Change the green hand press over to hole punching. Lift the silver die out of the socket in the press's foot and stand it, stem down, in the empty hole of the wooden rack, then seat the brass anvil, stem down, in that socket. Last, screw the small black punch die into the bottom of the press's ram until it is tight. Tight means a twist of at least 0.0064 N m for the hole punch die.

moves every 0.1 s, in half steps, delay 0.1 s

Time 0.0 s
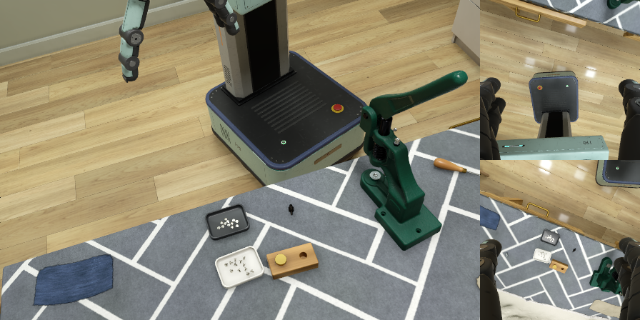C551 R468607398500600500582500557152t500408677i515590678m485590678e450524484 L569607462500600500418500443152t500592677i515409678m485409678e579522549

hold
R504506501498502501500t500504500i500497500m500497500
R509516503497506499500t500507500i500493500m500493500
R521534508495512497500t500509500i500490500m500490500
R530552509490518495500t500510500i500490500m500490500
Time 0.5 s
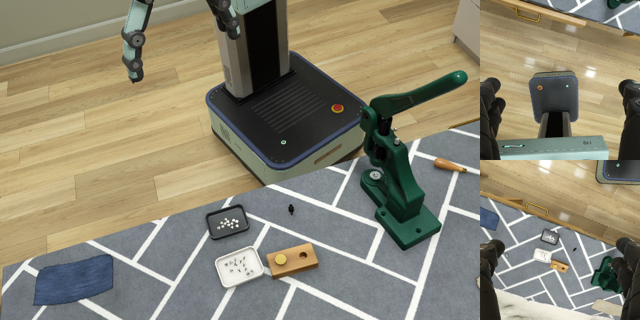C551 R469609398500600499584500555148t500414677i515584679m485584679e450524485 L569607462500600500418500443152t500592677i515409678m485409678e579522549

R542566512489524491500t500509500i500490500m500490500
R547574514488530489500t500507499i500490499m500490499
R549576514487532487500t500506499i500490499m500490499
R548574512486534483500t500506500i500490500m500490500
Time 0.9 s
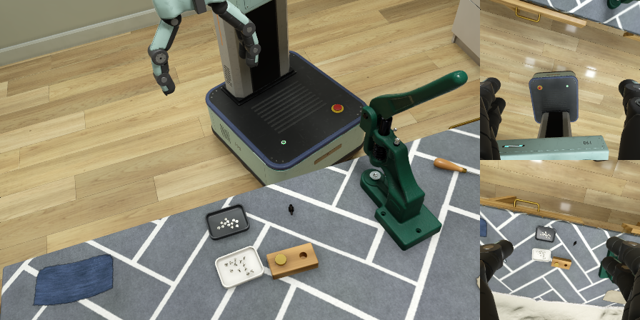C551 R478624401505599491592499538123t500425677i515570678m485570678e450523487 L569607462500600500418500443152t500592677i515409678m485409678e579522549

R545568511489534480500t500507500i500490500m500490500
R543564509491532478500t500508500i500489500m500489500
R540560508493530477500t500508500i500489500m500489500
R538556507493530477500t500509500i500489500m500489500
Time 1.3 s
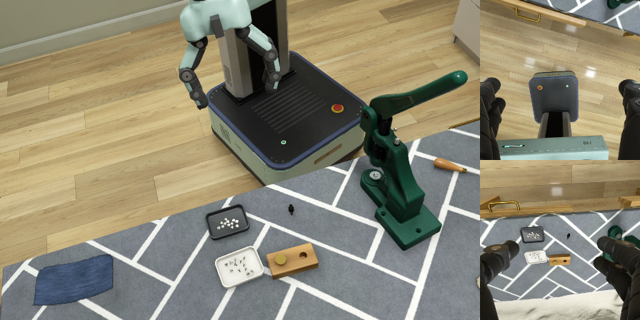C551 R488638402515597481598488516101t500434677i515558678m485558678e450523486 L569607462500600500418500443152t500592677i515409678m485409678e579522549

R535550505495530477500t500509500i500490500m500490500
R533548506496530474500t500509500i500495500m500495500
R533546506498530473500t500509500i500496500m500496500
R533544504498530473500t500508500
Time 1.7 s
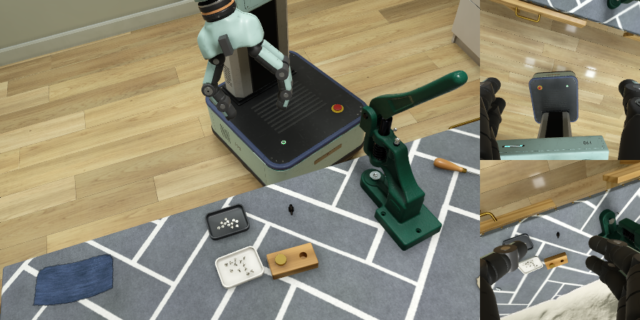C551 R496649403527593473596471495080t500445677i515548678m485548678e450525483 L569607462500600500418500443152t500592677i515409678m485409678e579522549

R533540504500528475500t500503500i500496500m500496500
R533538504502528474500t500512499i500488499m500488499
R532536502502528472500t500502500i500499500m500499500
R530536503502526472500t500501500i500503500m500503500
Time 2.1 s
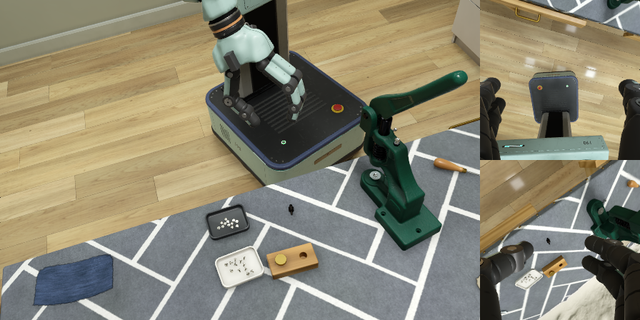C551 R503657404537587467585454475062t500455676i515540678m485540678e447530478 L569607462500600500418500443152t500592677i515409678m485409678e579522549

R530534501503526472500
R530532501503526472500t500499500
R530532501503526472500
R530530501505526471500
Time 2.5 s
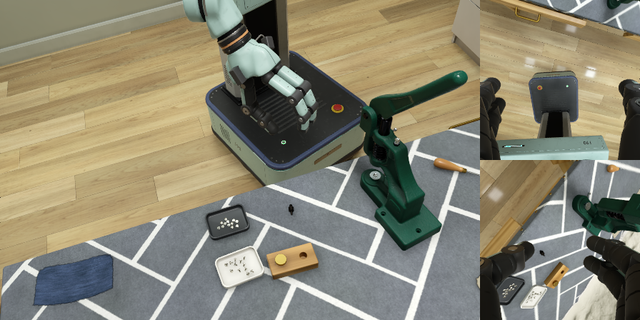C551 R510664404547579461568440458069t500453676i515545678m485545678e438539472 L569607462500600500418500443152t500592677i515409678m485409678e579522549

R530528501507524470500
R530528501507524470500
R527526500505524471500
R527524500507524470500
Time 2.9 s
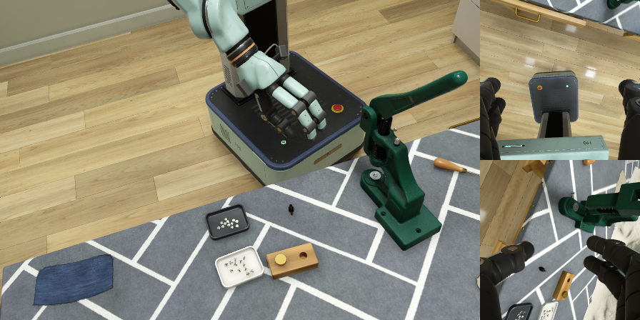C551 R516670404555571456545430444069t500453676i515545678m485545678e427554466 L569607462500600500418500443152t500592677i515409678m485409678e579522549

R527524500507524470500
R527524500507524470500
R527524500509522470500
R529522499509522470500
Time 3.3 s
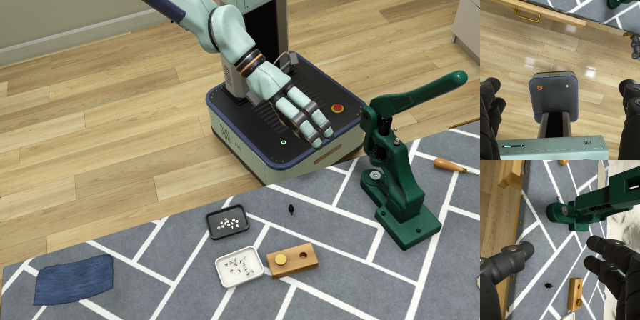C551 R522675403560562449519427434069t500453676i515545678m485545678e417572462 L569607462500600500418500443152t500592677i515409678m485409678e579522549

R528520497509522470500
R527520500509522470500
R527518498509522470500
R528518497509520470500
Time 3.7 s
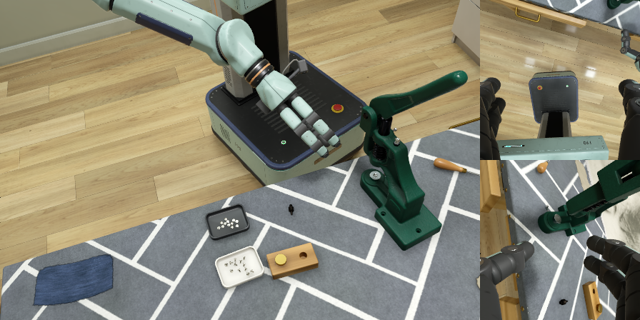C551 R528679403564552443492431428069t500453676i515545678m485545678e410594461 L569607462500600500418500443152t500592677i515409678m485409678e579522549

R527518498511520469500
R528516497510520467500
R527516498510520467500e497632528
R528516497509520468500
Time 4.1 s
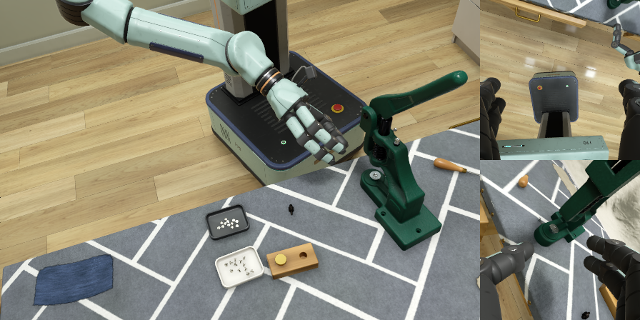C551 R534682402566542437466442426069t500453676i515545678m485545678e407618463 L569607462500600500418500443152t500592677i515409678m485409678e579522549

R526514496509520468500
R528514497510518467500
R527512498509516470500
R524510496508516474500
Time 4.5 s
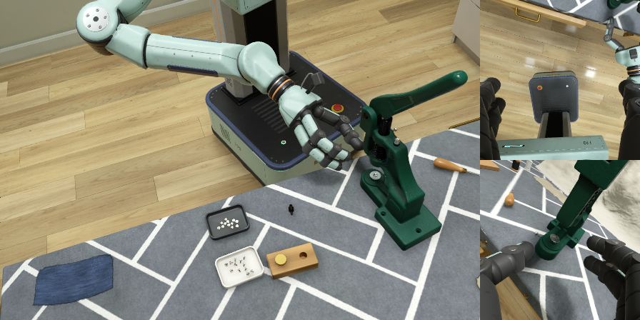C551 R540685401565532431444458428069t500453676i515545678m485545678e409644470 L569607462500600500418500443152t500592677i515409678m485409678e579522549

R518506496506512479500
R513506500504508486500
R506504500502504493500
hold
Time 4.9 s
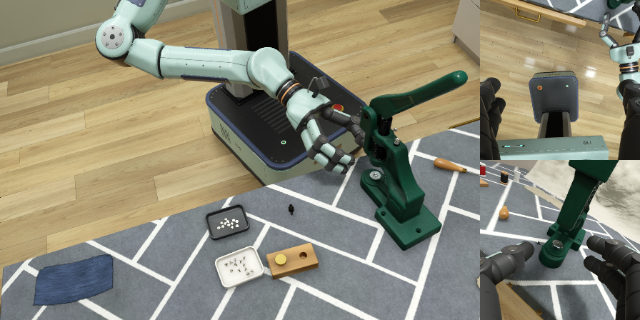C551 R543686400564526427434469431069t500453676i515545678m485545678e414659476 L569607462500600500418500443152t500592677i515409678m485409678e579522549

hold
hold
R504500494502500499500
R512500484503500501500
R521500468506500506500
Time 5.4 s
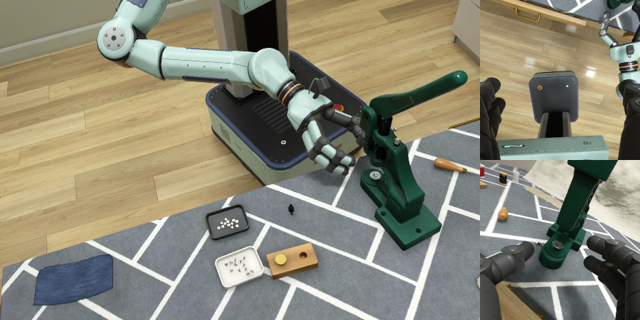C551 R544686399563526427434470431069t500453676i515545678m485545678e414660476 L569607462500600500418500443152t500592677i515409678m485409678e579522549

R526502458509500508500
R529504453509500510500e536458442
R528504457509500508500
R521502468506500506500
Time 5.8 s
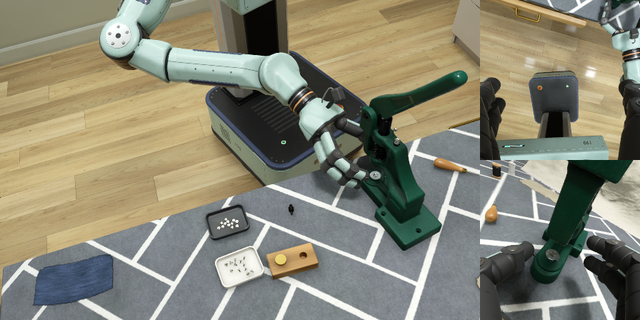C551 R549687390562534429436471429069t500453676i515545678m485545678e420653465 L569607462500600500418500443152t500592677i515409678m485409678e579522549

R510502480
R506504492503500501500
R501506497
R500516500
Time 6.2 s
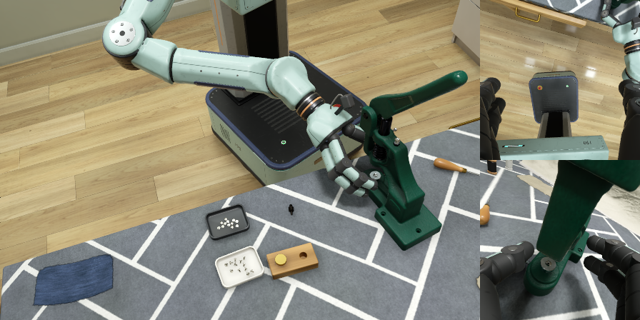C551 R551688387561537430436471429069t500453676i515545678m485545678e425649460 L569607462500600500418500443152t500592677i515409678m485409678e579522549

R500528500
R500534500
R497544499
R496544493t500495501
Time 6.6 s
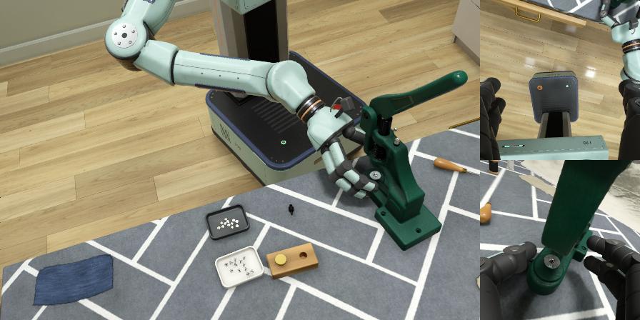C551 R552691387563536431436474428063t500459675i515545678m485545678e425652461 L569606463500600500418500443152t500592677i515409678m485409678e579522549

R494540487t500492502
R494538481t500489502
R493538479t500488502
R494538481t500487503
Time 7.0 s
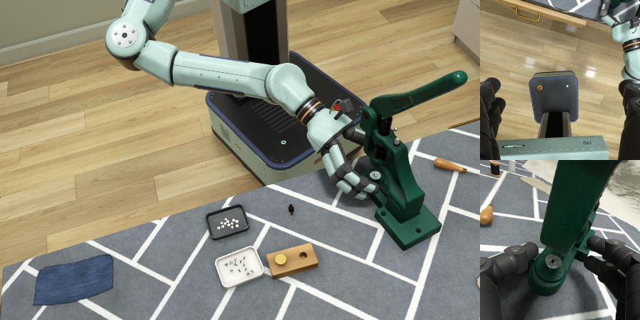C551 R552691386564536432436476427063t500459675i515545678m485545678e425651461 L569607463500600500418500443152t500592677i515409678m485409678e579522549

Rt500486503
Rt500485503
Rt500485502
Rt500484502
R501528496t500483502
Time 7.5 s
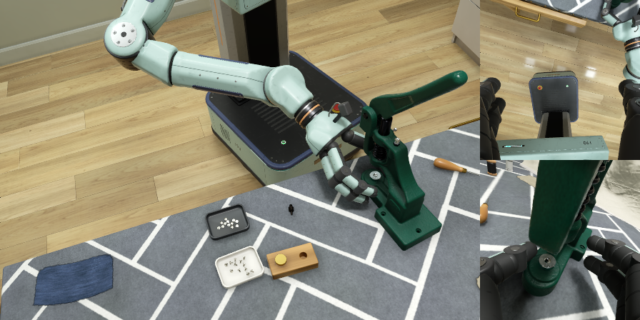C551 R552691385564536432436476427065t500457676i515545678m485545678e425650461 L569607463500600500418500443152t500592677i515409678m485409678e579522549

R499512496
R499496498t500483501e505498496
R504484501494502508500t500484500
R508480506494504506500
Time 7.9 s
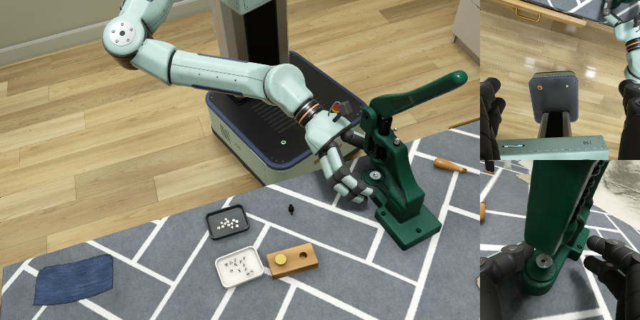C551 R551690384562537431436474428073t500449678i515545678m485545678e425648460 L569607462500600500418500443152t500592677i515409678m485409678e579522549

R506486511492506502500t500494499
R502494514491512499500t500508499
R500500519488518495500t500512499
R502500525486524494500t500511500 L500500500
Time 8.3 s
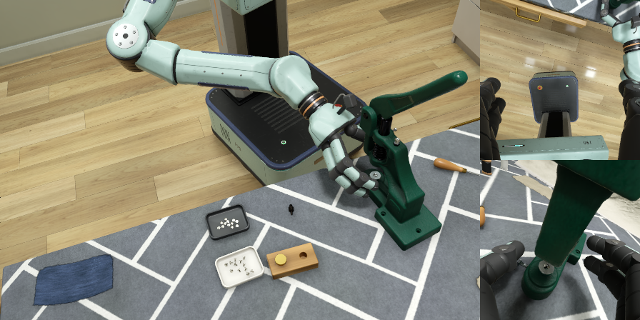C551 R552687387557534426432470434078t500444677i515545678m485545678e427656463 L569607462500600500418500443152t500592677i515409678m485409678e579522549

R502500527484526495500e534576535
R503500522486522496500t500503500e534548521
R503500516489516497500e525530511
R501500508493510498500e517518507
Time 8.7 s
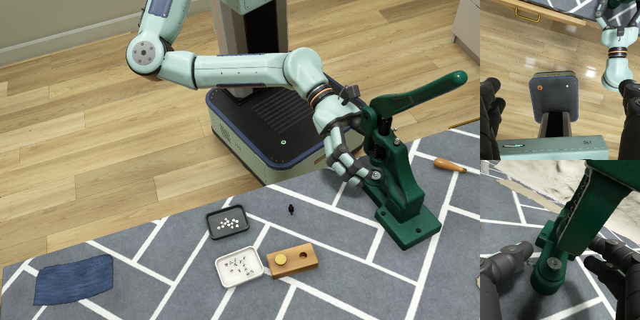C551 R552687391547525415422467447070t500452677i515545678m485545678e432666468 L569607462500600500418500443152t500592677i515409678m485409678e579522549

R499500504e507508502
R501500502e503502501
hold
hold
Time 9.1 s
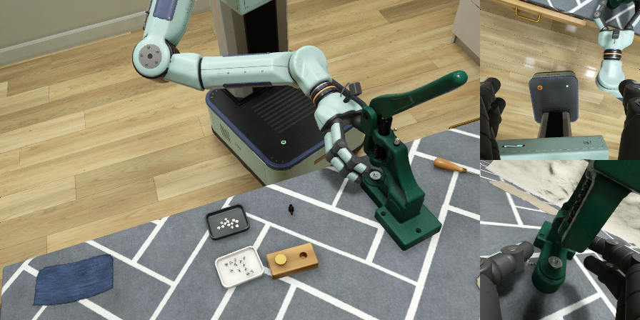C551 R552687392543522412419466452070t500453677i515545678m485545678e434669468 L569607462500600500418500443152t500592677i515409678m485409678e579522549

Rt500511500i500513500m500489500
Rt500520500i500521500m500486501
Rt500520500i500514501m500486501
R500500500t500513500i500509501m500486500
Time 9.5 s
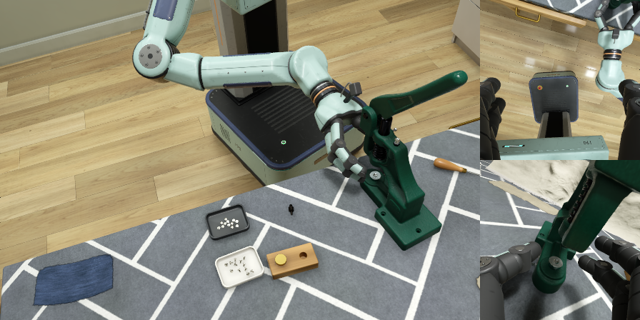C551 R552687392543522413419466452058t500467677i515560678m485535678e434669469 L569607462500600500418500443152t500592677i515409678m485409678e579522549

Ri500506502
Ri500506501m500493499
Ri500507501
Ri500507500
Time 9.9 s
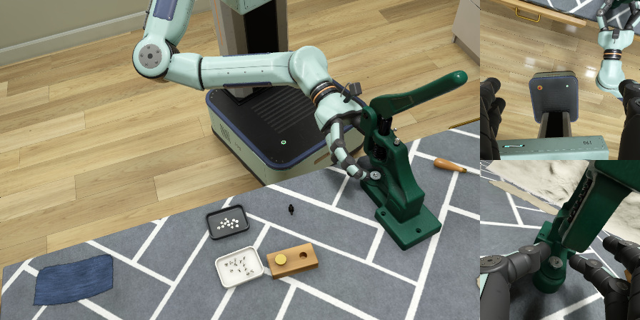C551 R552687392543523413419466452047t500476677i515569680m485523678e434669469 L569607462500600500418500443152t500592677i515409678m485409678e579522549

Ri500507500
Ri500507500
Ri500507500
Ri500507499
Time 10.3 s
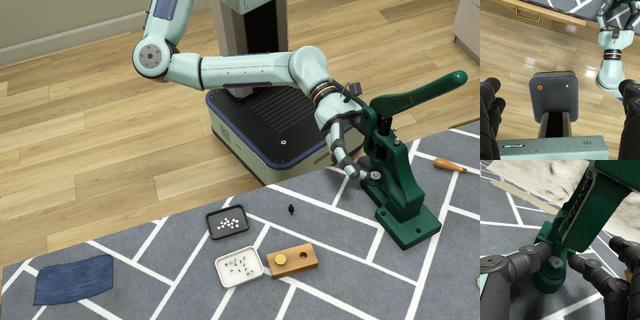C551 R552687392543523413419466452052t500476677i515578680m485523678e434669468 L569607462500600500418500443152t500592677i515409678m485409678e579522549

Ri500508499
R500502500i500503499
R502504499i500503499e501490491
R503508497i500503499e501484485
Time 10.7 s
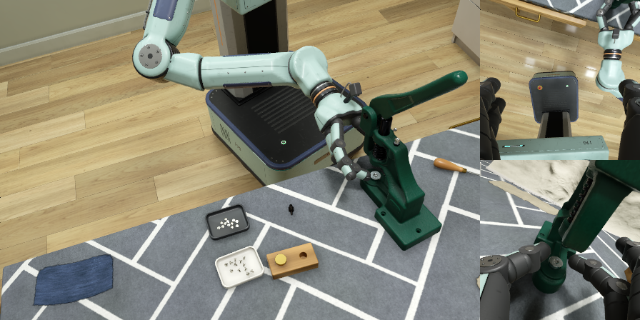C551 R552687392543523413419466452055t500476677i515585679m485523678e434669469 L569607462500600500418500443152t500592677i515409678m485409678e579522549

R503510495i500502500e503482482
R501512496i500502500e503484484
R501512497i500502500e502486487
R501510497i500502499e503486489
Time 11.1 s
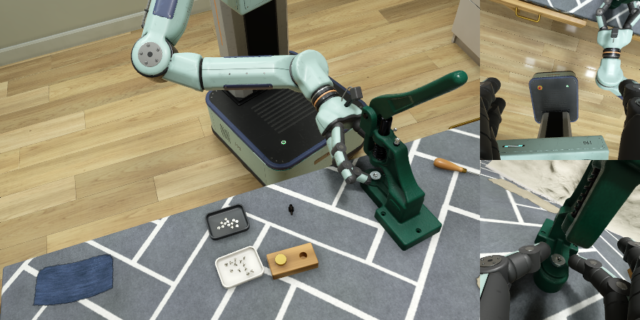C551 R552690391543522413419466452057t500476677i515589679m485523678e435665465 L569607462500600500418500443152t500592677i515409678m485409678e579522549

R500508500e502484487
Re501486489
Ri500501500
hold
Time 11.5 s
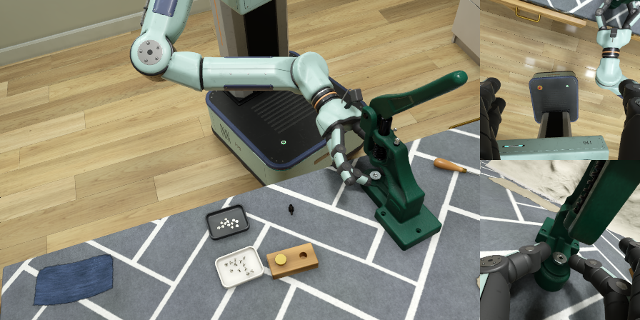C551 R552690391543522412419466452057t500476677i515590678m485523678e435662463 L569607462500600500418500443152t500592677i515409678m485409678e579522549

hold
Rm500491497
Rt500508499
Rt500511497m500491497
Rm500491497
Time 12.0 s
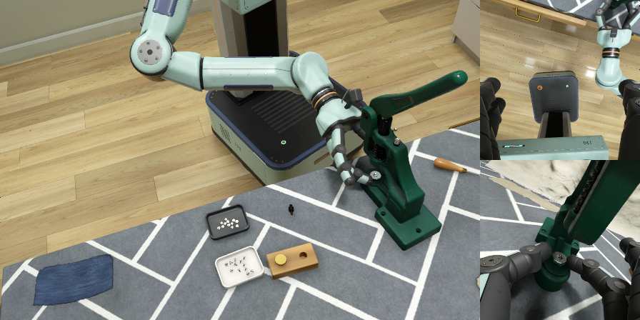C551 R552690391543522413419466452053t500479677i515591678m485519677e435662463 L569607462500600500418500443152t500592677i515409678m485409678e579522549

Rt500506498
Rt500504498
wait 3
Rt500504499m501492497
R500502500m501492497
hold
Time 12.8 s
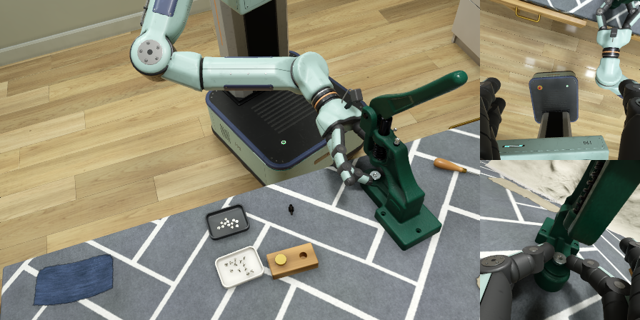C551 R552690391543522412419466452051t500481676i515591678m485518676e435662463 L569607462500600500418500443152t500592677i515409678m485409678e579522549

hold
Rt500511496m500491497
hold
hold
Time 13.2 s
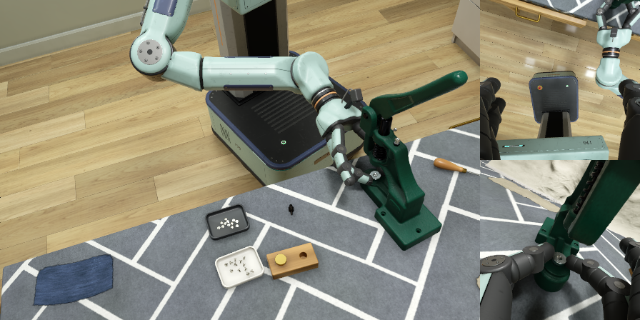C551 R552690391543522413419466452050t500482676i515591678m485518676e435662463 L569607462500600500418500443152t500592677i515409678m485409678e579522549

hold
Rm500490496
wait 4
R500500500497500505500
R501498502496498508500
R500494500
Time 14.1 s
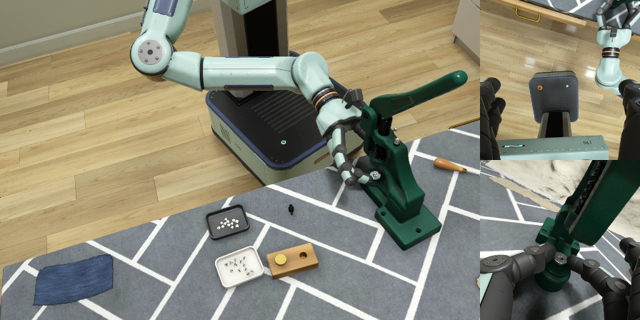C551 R553690391543522412420465452049t500483675i515591678m485519676e436662462 L569607462500600500418500443152t500592677i515409678m485409678e579522549

R500490500499500503500
R500486500
R501488502
R503494501t500504498
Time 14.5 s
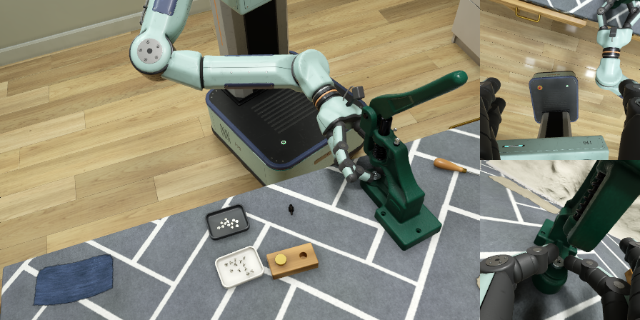C551 R552688391542522412421462452040t500490673i515591678m485515675e435660461 L569607462500600500418500443152t500592677i515409678m485409678e579522549

Rm500495498
Rm500495498 L500500500
Rm500495498
R500500500m500495497
Rt500489504m500504501
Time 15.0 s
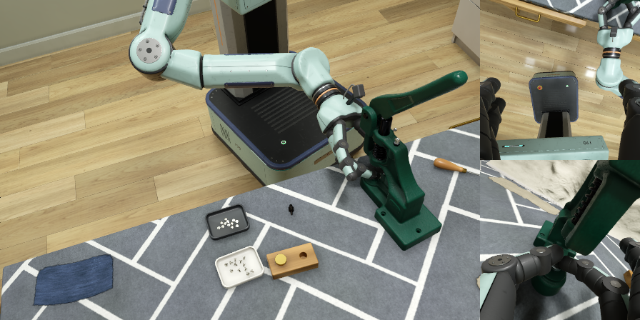C551 R553688391543522412421462452034t500493671i515591678m485510673e435660461 L569607462500600500418500443152t500592677i515409678m485409678e579522549

Rt500488505m500504499
Rt500488504
Rt500491502m500504499
Rm500506501
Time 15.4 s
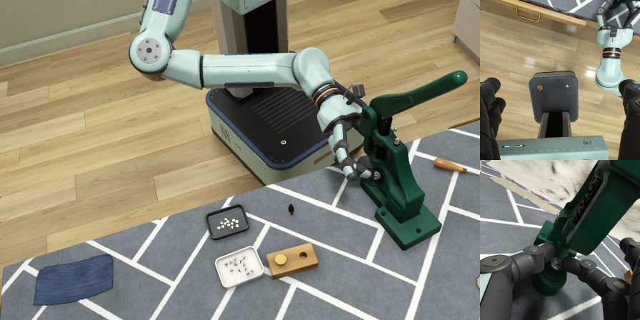C551 R553688391543522412421462452048t500481676i515591678m485513672e435660461 L569607462500600500418500443152t500592677i515409678m485409678e579522549

R500498500m500508503
Rm500505502
Rm500501502
Rm500500501
Rm500500501
Rm500501501
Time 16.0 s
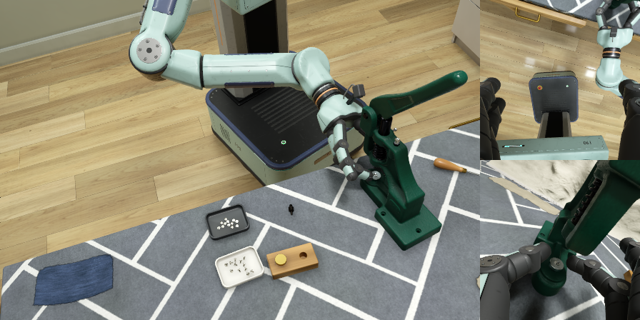C551 R553688391543522412421462452057t500476676i515591678m485521676e435660461 L569607462500600500418500443152t500592677i515409678m485409678e579522549

Rm500501501
Rm500501501
Rm500501501
Rm500501501
R499498503501500497500m500501501
R497498503503500495500m500501501
R496498506503502495500m500500501
R497496505503502495500
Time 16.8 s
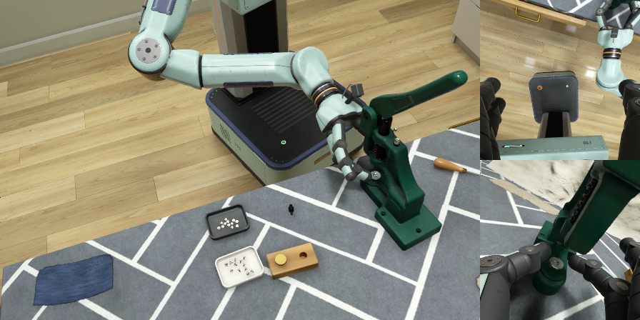C551 R552687391543522413420464452058t500476676i515591678m485523677e435660462 L569607462500600500418500443152t500592677i515409678m485409678e579522549

hold
hold
hold
R499504498
R499506498
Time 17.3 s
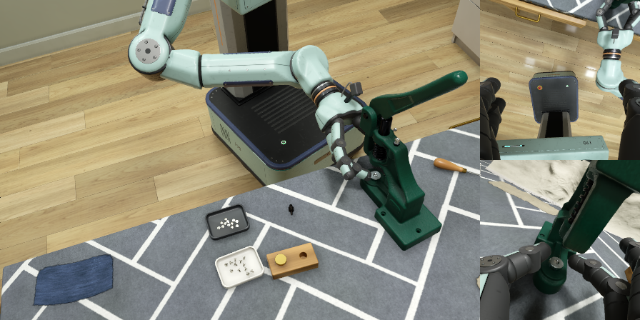C551 R552687392543522412419466452058t500476676i515591678m485522678e435661462 L569607462500600500418500443152t500592677i515409678m485409678e579522549

R501510497
R501512497
R501514497
R501512496
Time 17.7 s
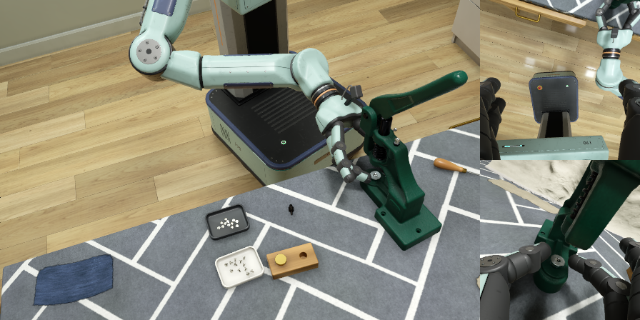C551 R552689391543522412419466452058t500476676i515591678m485522678e435662462 L569607462500600500418500443152t500592677i515409678m485409678e579522549

R501508497
R500506500
Rt500499501
Rt500498501
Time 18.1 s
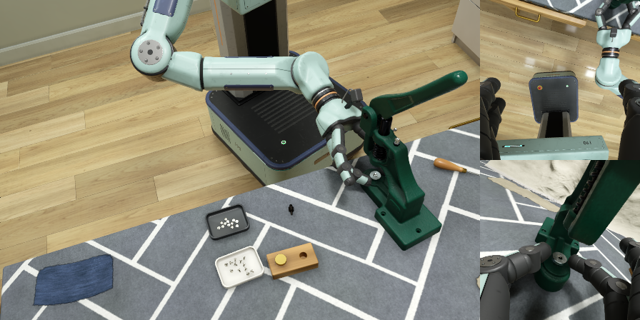C551 R552690391543522412419466452057t500477676i515591678m485522678e435662463 L569607462500600500418500443152t500592677i515409678m485409678e579522549

hold
Rt500497501
hold
Rt500498501m500491497
Rt500507499
Rt500511497m500491497
Rm500491497
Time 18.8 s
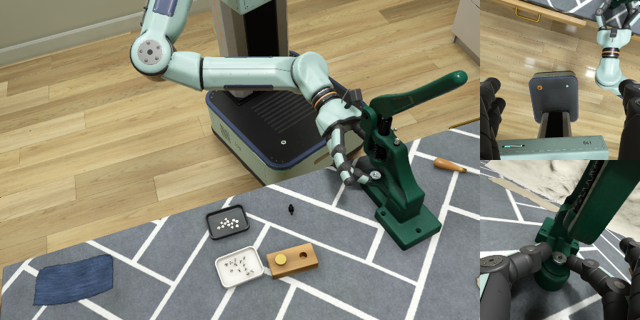C551 R552690391543522412419466452053t500478677i515591678m485519677e435662463 L569607462500600500418500443152t500592677i515409678m485409678e579522549

Rt500506498
hold
Rt500504498
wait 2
Rt500503499
hold
Rm501491497
hold
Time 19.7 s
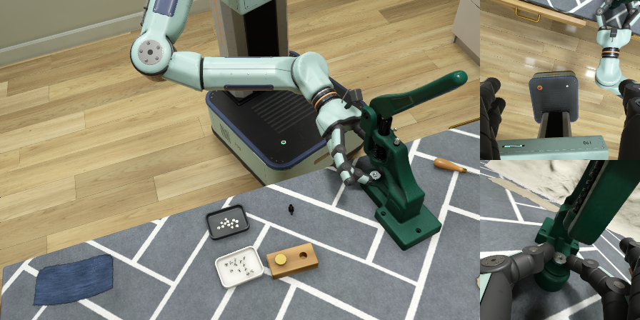C551 R552690391543522412419466452051t500481676i515591678m485518677e435662463 L569607462500600500418500443152t500592677i515409678m485409678e579522549

R500504500
hold
R500502500
hold
hold
Rt500511496
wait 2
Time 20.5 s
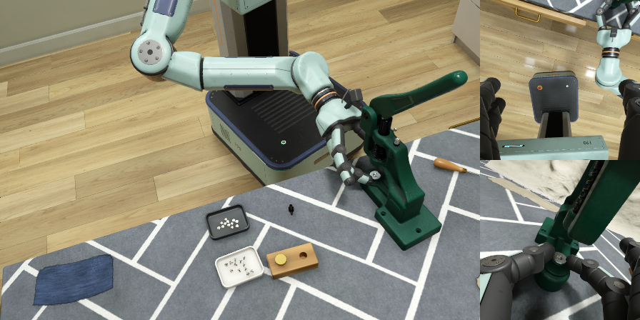C551 R552690391543522412419466452050t500482675i515591678m485518677e435662463 L569607462500600500418500443152t500592677i515409678m485409678e579522549

R500502500t500509497m500490496
hold
Rt500508497
Rm500489496
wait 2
R500500500497498505500
R502498499497498509500
R502496499
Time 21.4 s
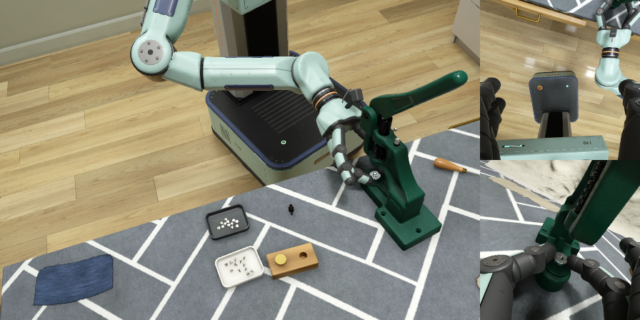C551 R553690391543522412420465452049t500483675i515591678m485519677e435662462 L569607462500600500418500443152t500592677i515409678m485409678e579522549

R501492502
R501486502
R500486500
R500490500
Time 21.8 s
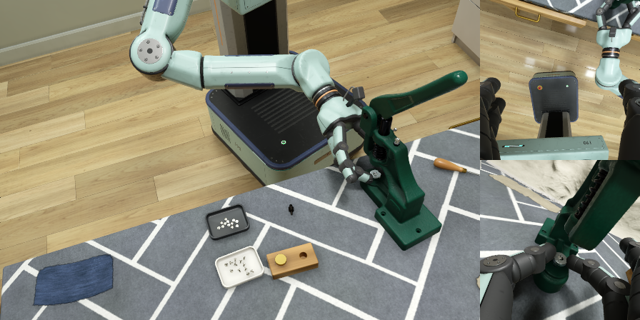C551 R553689391542523412421462452049t500483675i515591678m485519677e436660461 L569607462500600500418500443152t500592677i515409678m485409678e579522549

hold
R500498500499500498500
hold
hold
